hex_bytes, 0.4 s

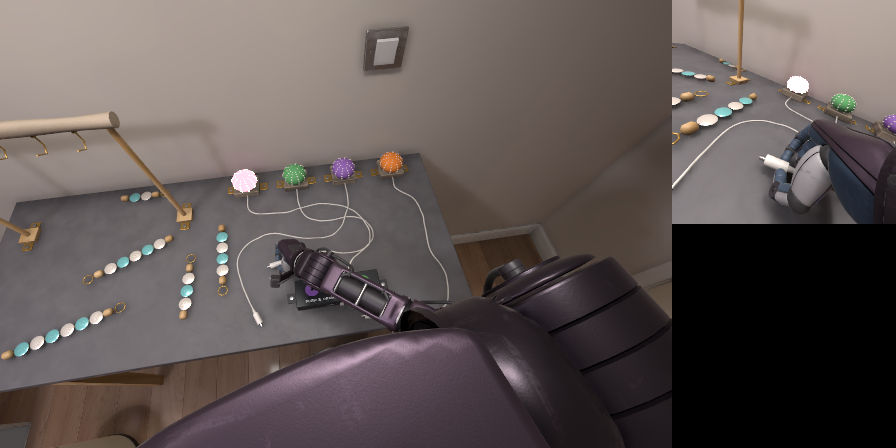R -143 716 275, -42 90 -9, -27 -3 96, 3, tips 14 26 91, 15 47 92, 6 37 56, -8 34 50, -18 34 46. Base. Head -24 62. Camera 1532, 0 88 48, 100 0 0

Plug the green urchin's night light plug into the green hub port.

84D7C863670B68E4F6FFF800800800800800800800800800800800800800800800800800800800800
